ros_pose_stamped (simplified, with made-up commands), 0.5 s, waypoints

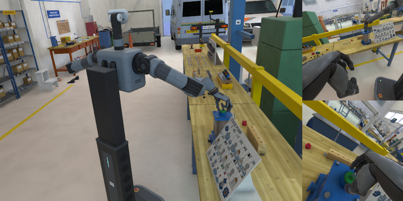R 481 -505 261, 1 -4 -100, 34 -94 4, 43, tips 17 17 123, 26 77 124, 6 77 124, -13 40 67. L 331 381 394, -33 -28 -90, -64 77 0, 10, tips 18 -28 108, 26 -65 109, 6 -44 74, -13 -40 67. Base. Camera -863 -1082 933, 68 63 -38, 66 -75 -7
right_pose: {position: {x: 0.4811, y: -0.5045, z: 0.2614}, orientation: {x: 0.984, y: 0.174, z: 0.003, w: 0.020}}
right_gripper: {position: 0.0433}
right_thumb: {thumb_x: 0.0168, thumb_y: 0.0169, thumb_z: 0.1234}
right_index: {index_x: 0.0263, index_y: 0.0768, index_z: 0.1243}
right_middle: {middle_x: 0.0056, middle_y: 0.0765, middle_z: 0.1242}
right_ring: {ring_x: -0.0131, ring_y: 0.0404, ring_z: 0.0667}
left_pose: {position: {x: 0.3313, y: 0.3806, z: 0.3936}, orientation: {x: 0.334, y: -0.916, z: 0.076, w: 0.207}}
left_gripper: {position: 0.0102}
left_thumb: {thumb_x: 0.0177, thumb_y: -0.0276, thumb_z: 0.1080}
left_index: {index_x: 0.0256, index_y: -0.0649, index_z: 0.1090}
left_middle: {middle_x: 0.0056, middle_y: -0.0436, middle_z: 0.0744}
left_ring: {ring_x: -0.0131, ring_y: -0.0405, ring_z: 0.0665}
base: {forward: 0.0000, left: 0.0000, turn_left: 0.000}

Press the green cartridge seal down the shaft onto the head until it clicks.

right_pose: {position: {x: 0.4810, y: -0.5046, z: 0.2613}, orientation: {x: 0.985, y: 0.174, z: 0.002, w: 0.019}}
right_gripper: {position: 0.0349}
right_thumb: {thumb_x: 0.0168, thumb_y: 0.0182, thumb_z: 0.1234}
right_index: {index_x: 0.0260, index_y: 0.0696, index_z: 0.1243}
right_middle: {middle_x: 0.0056, middle_y: 0.0693, middle_z: 0.1242}
right_ring: {ring_x: -0.0132, ring_y: 0.0404, ring_z: 0.0663}
left_pose: {position: {x: 0.3313, y: 0.3805, z: 0.3935}, orientation: {x: 0.334, y: -0.916, z: 0.076, w: 0.207}}
left_thumb: {thumb_x: 0.0180, thumb_y: -0.0275, thumb_z: 0.1080}
left_index: {index_x: 0.0261, index_y: -0.0650, index_z: 0.1090}
left_middle: {middle_x: 0.0056, middle_y: -0.0437, middle_z: 0.0744}
left_ring: {ring_x: -0.0132, ring_y: -0.0404, ring_z: 0.0661}
